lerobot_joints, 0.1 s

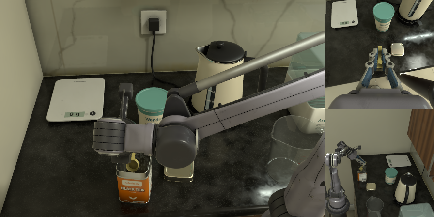R joints -35 -6 120 -45 90 -89, 355 42 179, 40 -59 -70, -83 -56 0, 9. Camera -45 426 714, 49 -60 -63, -77 -64 1
{"j1.pos": -34.9, "j2.pos": -5.9, "j3.pos": 120.3, "j4.pos": -45.4, "j5.pos": 90.4, "j6.pos": -89.2, "grip.pos": 9}

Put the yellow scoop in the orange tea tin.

{"j1.pos": -34.9, "j2.pos": -0.6, "j3.pos": 130.5, "j4.pos": -45.1, "j5.pos": 90.3, "j6.pos": -89.2, "grip.pos": 6}
